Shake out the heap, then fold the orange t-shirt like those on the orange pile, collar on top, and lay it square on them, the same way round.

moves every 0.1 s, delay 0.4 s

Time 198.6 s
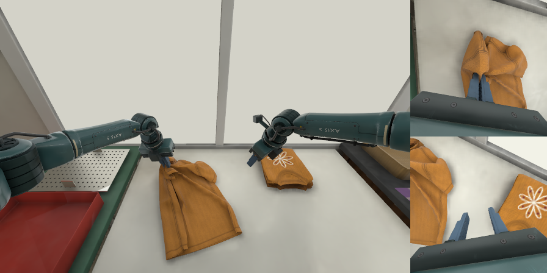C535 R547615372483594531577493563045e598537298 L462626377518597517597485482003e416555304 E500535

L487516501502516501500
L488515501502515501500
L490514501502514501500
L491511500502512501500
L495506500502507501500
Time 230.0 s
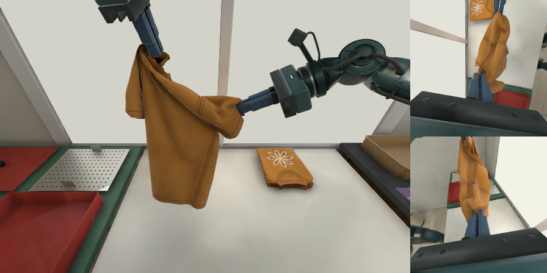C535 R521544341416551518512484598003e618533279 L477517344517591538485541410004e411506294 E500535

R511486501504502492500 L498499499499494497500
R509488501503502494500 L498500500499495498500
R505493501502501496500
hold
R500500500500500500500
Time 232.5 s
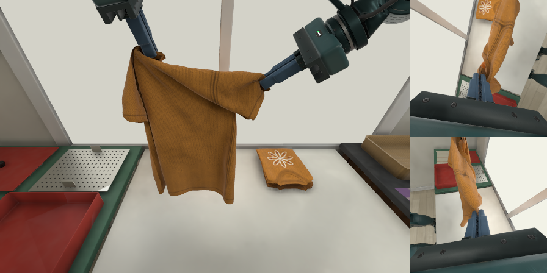C535 R531532342431566528512472595003e618524277 L475517344517591537502537407004e409507293 E500535

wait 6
R498496500 L502504499499500498500
R495491499501500501500 L504509499499500495500
R493487499 L505513500499501493500
R492486499501500501500 L507514500499501493500
R492484500 L508515499499502493500
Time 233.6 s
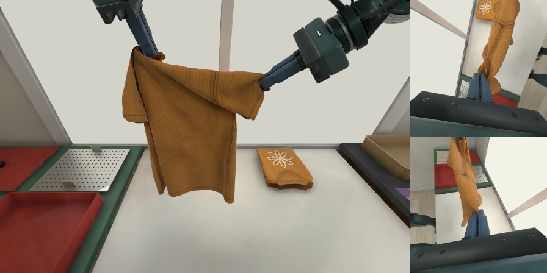C535 R531532342431566528512472595003e617523277 L475517344518591537502537407004e409507293 E500535

R492483500501501502500 L508516499500502492500
R490482499 L508517499499502491500
R490482499501500501500 L509518499499502491500
R490482499502500501500 L510519499499502491500
R490481499502500502500 L510519499499502490500
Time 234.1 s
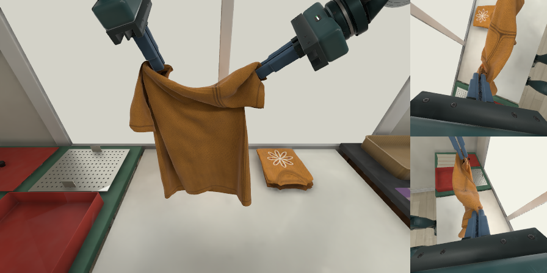C535 R527524342430565529513471595003e615520279 L479525344530589535505535407004e404515294 E500535

R490480499501500502500e492488502 L510519499499502490500
R490481499501500502500 L509519499499501490500e490516497
R489481499 L509518499499501491500
R490481499501500501500 L509518499499502491500
R491482499501501501500 L509518500499502491500
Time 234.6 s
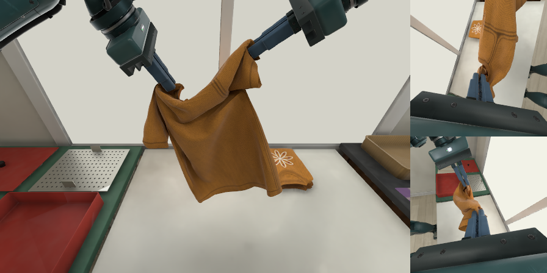C535 R521514342428562531514469594003e610515281 L484535343546583532507533406004e399525294 E500535

R491483500501501502500 L508517500499502491500
R491484499501500502500 L508515499500502492500
R492486499 L507514499500501493500
R493488500501500501500 L506513499499501494500
R495489500 L505511500499501495500
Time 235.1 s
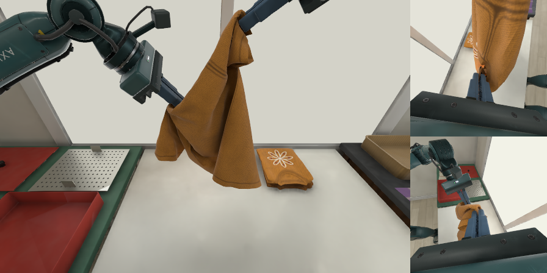C535 R516504341427560532516468594003e606509283 L489545343561574529510530405004e394534293 E500535

R497493500501500501500 L503506500
L501502500500500499500
hold
hold
hold
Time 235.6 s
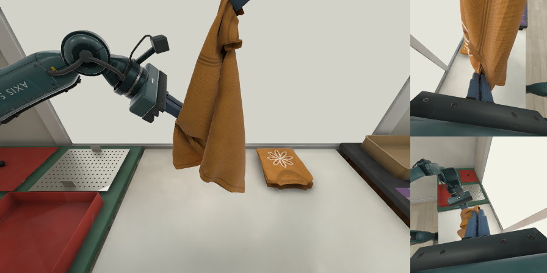C535 R512497341426558533516467593003e602507284 L492552343570567527511528404004e393541292 E500535

hold
hold
L500500500500500500540
hold
hold
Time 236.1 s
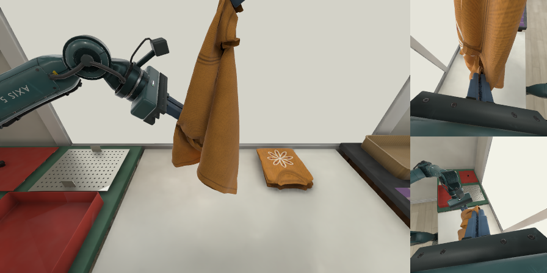C535 R512497341425558533516467593003e602507284 L492552343570566527511528405004e393541292 E500535

hold
hold
hold
hold
hold
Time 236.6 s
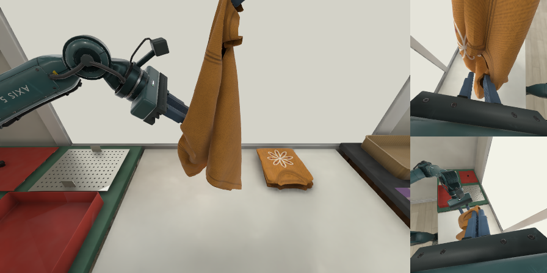C535 R512497341425558533516467593003e602507284 L492552343570566527511528404032e393541292 E500535

hold
hold
hold
hold
hold
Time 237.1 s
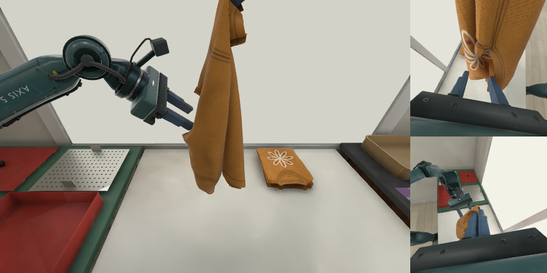C535 R512497341425558533516467593003e602507284 L492552343570566527511528404044e393541292 E500535

hold
L491498498500501498500
L482495497500501495500
L475493496499501493500
L474493495498502492500
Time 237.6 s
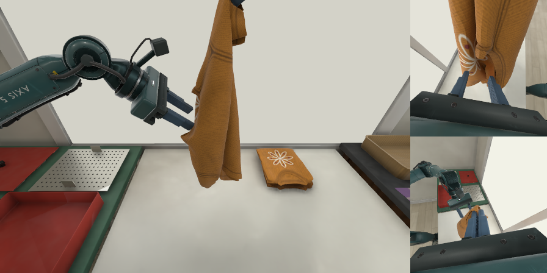C535 R512497341425558533516467593003e602507284 L492552343570566527511528404044e393541292 E500535

L477494496499502492500
L481497497499502492500
L485502497498502492500
L489507499498502492500
L492514499498502492500
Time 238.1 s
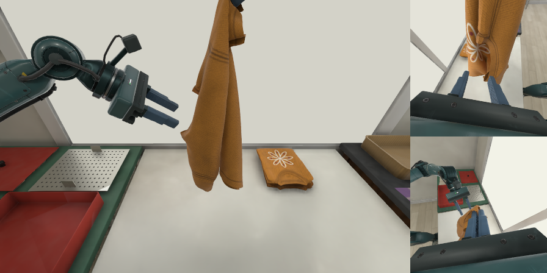C535 R512497341425558533516467593003e602507284 L481549341577559524512525404044e383545283 E500535

L493520499498502492500
L494525499497502491500
L494529499497502491500
L495531499497502492500
L496531500497502493500e498514491
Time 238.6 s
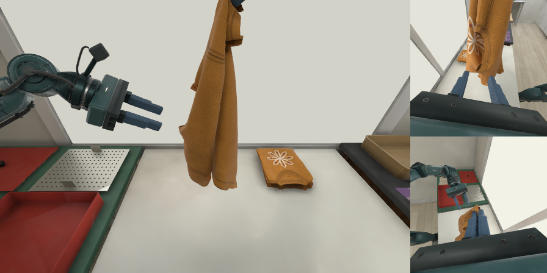C535 R512497341425558533516467593003e602507284 L474553340586547520512520403044e379552276 E500535

L496530500498501493500
L496529500498501493500
L496525499498502494500
L497520499498501495500
L498511499
